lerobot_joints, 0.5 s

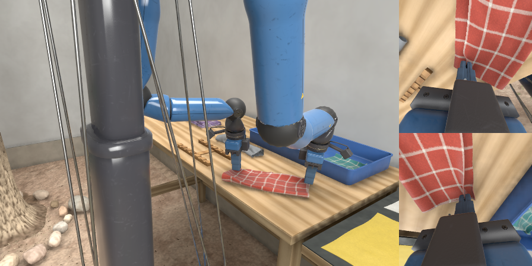R joints -18 10 77 6 -79 -108, 495 -56 22, 10 13 -99, 81 57 16, 2. L joints -19 -16 104 -6 -80 -35, 351 147 23, 16 6 -99, -81 -57 -16, 2. Torso joints 786. Base. Camera -291 -583 478, 52 79 -32, 84 -54 1
{"right_j1.pos": -18.3, "right_j2.pos": 9.9, "right_j3.pos": 76.5, "right_j4.pos": 5.6, "right_j5.pos": -78.6, "right_j6.pos": -107.8, "right_grip.pos": 2, "left_j1.pos": -19.2, "left_j2.pos": -16.5, "left_j3.pos": 104.4, "left_j4.pos": -6.3, "left_j5.pos": -80.4, "left_j6.pos": -35.2, "left_grip.pos": 2, "t1.pos": 786.0, "forward.pos": 0.0, "left.pos": 0.0, "turn_left.pos": 0.0}

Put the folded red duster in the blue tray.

{"right_j1.pos": -18.3, "right_j2.pos": 10.3, "right_j3.pos": 75.8, "right_j4.pos": 5.7, "right_j5.pos": -78.6, "right_j6.pos": -107.7, "right_grip.pos": 0, "left_j1.pos": -18.5, "left_j2.pos": -16.2, "left_j3.pos": 103.9, "left_j4.pos": -6.0, "left_j5.pos": -80.2, "left_j6.pos": -35.9, "left_grip.pos": 0, "t1.pos": 786.0, "forward.pos": 0.2, "left.pos": 0.1, "turn_left.pos": 0.0}
